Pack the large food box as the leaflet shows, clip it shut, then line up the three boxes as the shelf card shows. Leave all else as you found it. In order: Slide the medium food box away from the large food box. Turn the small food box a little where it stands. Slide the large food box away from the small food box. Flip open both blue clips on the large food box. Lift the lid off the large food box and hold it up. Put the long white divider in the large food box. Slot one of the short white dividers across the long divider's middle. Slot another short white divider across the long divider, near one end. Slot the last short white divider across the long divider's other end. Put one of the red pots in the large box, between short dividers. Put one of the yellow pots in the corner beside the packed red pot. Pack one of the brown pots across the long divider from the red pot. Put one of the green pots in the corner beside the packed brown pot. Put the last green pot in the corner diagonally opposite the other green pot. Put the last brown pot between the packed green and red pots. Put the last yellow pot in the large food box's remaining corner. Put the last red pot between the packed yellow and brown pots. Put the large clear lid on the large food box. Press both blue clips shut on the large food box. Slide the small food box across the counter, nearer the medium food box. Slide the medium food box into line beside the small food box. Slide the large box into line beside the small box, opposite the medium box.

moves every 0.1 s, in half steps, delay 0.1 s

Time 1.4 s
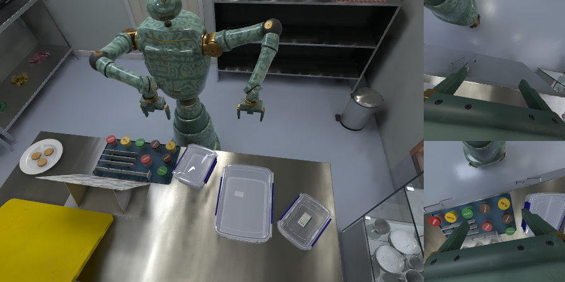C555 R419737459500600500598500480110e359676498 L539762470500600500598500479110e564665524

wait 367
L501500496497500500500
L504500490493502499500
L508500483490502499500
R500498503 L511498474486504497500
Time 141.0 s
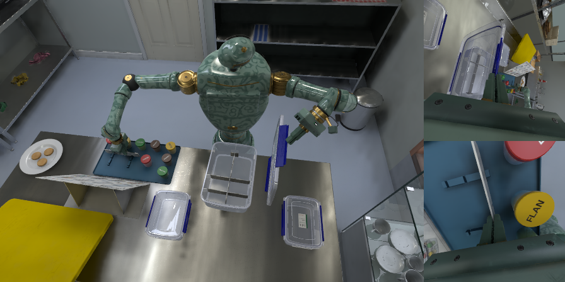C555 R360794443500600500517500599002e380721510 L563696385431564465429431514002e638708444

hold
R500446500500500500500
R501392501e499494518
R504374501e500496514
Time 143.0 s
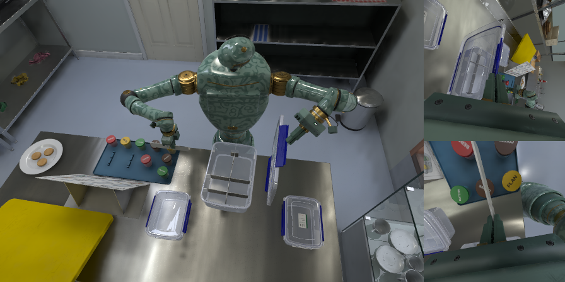C555 R441762428499600500519500598002e386719473 L563696385431564465429431513002e638708444

R626500481
R627500482
R627502482
R626502481
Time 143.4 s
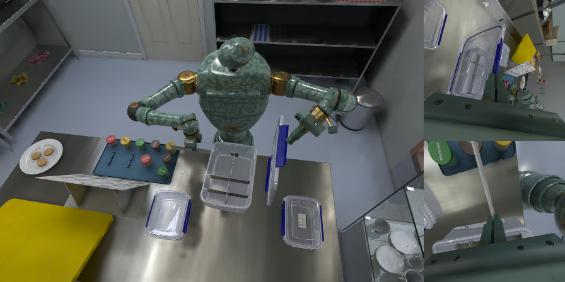C555 R468763423499600500519500598002e402716449 L563696385431564465429431513002e638708444

R626500481499502499500e607498429
R627500482
R627502482
R626502481
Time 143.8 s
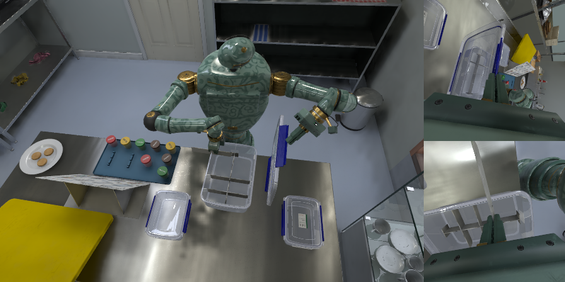C555 R496763418499600500520500598002e426715432 L563696385431564465429431513002e638708444

R617500484
R572500493
R524500498
R501498501
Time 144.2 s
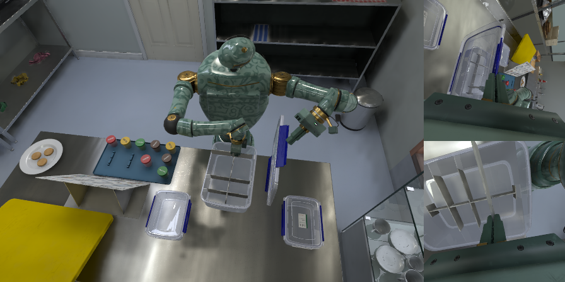C555 R518764414499600500520500598002e447713426 L564696385431564465429431513002e638708444

hold
hold
hold
R500504500
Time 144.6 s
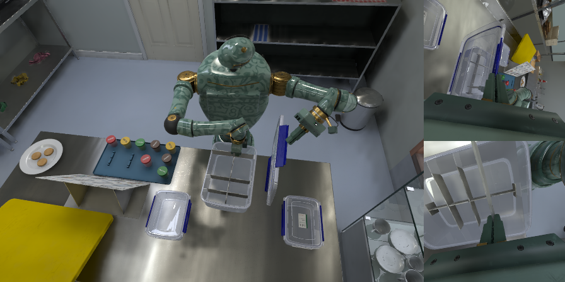C555 R519764414500600500520500598002e447713426 L563696385431564465429431514002e638708444

R500534500501502499500e500534497
R499566499e497560497
R499578499e497564500
R500576500
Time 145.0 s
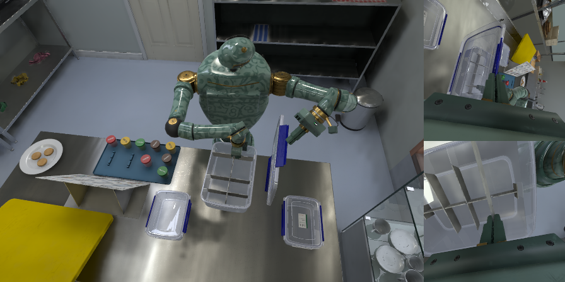C555 R519772414500600501521499598002e447720426 L563696385431564465429431513002e638709444

R500558503
R499540501
R499530501
R500524500
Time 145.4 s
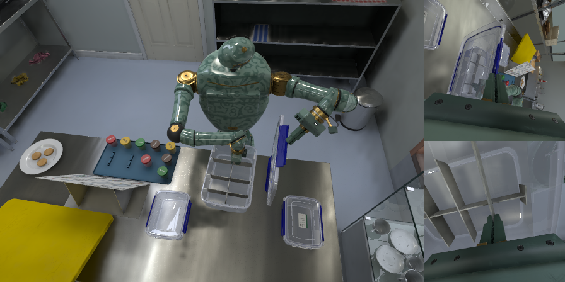C555 R519785414500600501521499598002e447730426 L563696385431564465429431514002e638708444

R501522501
R501522501
R499522501
R499520501
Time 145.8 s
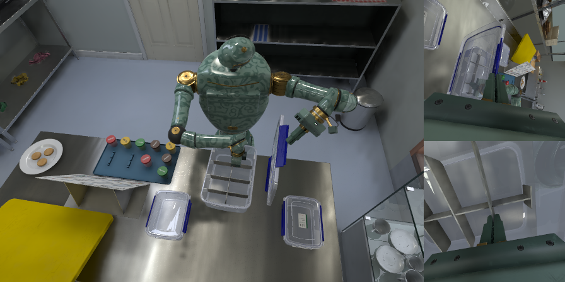C555 R519791414500600500521499598002e448734427 L563696385431564465429431514002e638708444

R499514501
R499508501500500500514
hold
hold
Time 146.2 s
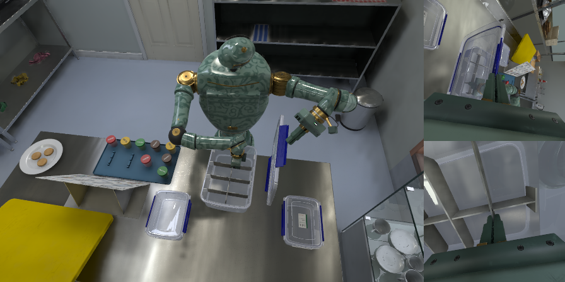C555 R518794414500600500521499598014e447737427 L563696385431564465429431513002e638708444

R501498501
hold
hold
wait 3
R499446501
